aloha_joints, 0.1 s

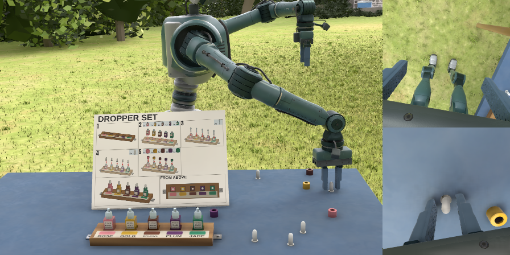R joints 61 57 -88 68 -96 63 92, 479 -444 20, 1 0 -100, -99 -17 -1, 29. L joints 108 23 -94 91 -73 92 -112, 461 62 351, 0 0 -100, 0 -100 0, 110. Torso joints 476. Base. Camera 187 -1943 612, -9 96 -25, 100 8 -4
[1.886, 0.401, -1.649, 1.588, -1.280, 1.612, -1.959, 1.00, 1.072, 1.000, -1.540, 1.184, -1.681, 1.104, 1.609, 0.27, 0.476, 0.000, 0.000, 0.000]

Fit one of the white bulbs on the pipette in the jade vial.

[1.886, 0.401, -1.649, 1.588, -1.280, 1.612, -1.959, 1.00, 1.072, 1.000, -1.540, 1.184, -1.681, 1.104, 1.609, 0.02, 0.476, 0.000, 0.000, 0.000]
